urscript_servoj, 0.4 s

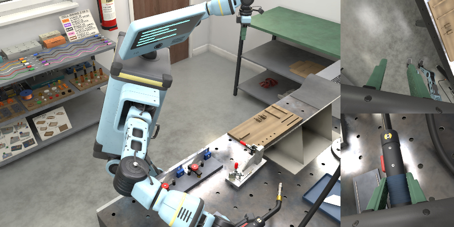R joints 90 99 -92 77 138 -60 -73, 376 -641 111, 47 41 -78, 57 -82 -9, 35. L joints 135 40 -99 53 102 -109 7, 573 406 381, 0 0 -100, -10 -99 0, 40. Torso joints 472. Base. Camera 132 -1295 1125, 1 80 -59, 100 -3 -2
servoj([1.5741, 1.7205, -1.6079, 1.3468, 2.4015, -1.0388, -1.2730]) # right
rq_move(174) # right
servoj([2.3525, 0.6977, -1.7306, 0.9187, 1.7749, -1.9031, 0.1219]) # left
rq_move(163) # left
set_torso([0.472])
set_base([0.000, 0.000, 0.0000])

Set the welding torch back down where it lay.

servoj([1.5509, 1.6847, -1.6801, 1.2884, 2.4745, -0.9861, -1.4842]) # right
rq_move(255) # right
servoj([2.3516, 0.6992, -1.7309, 0.9193, 1.7748, -1.9025, 0.1211]) # left
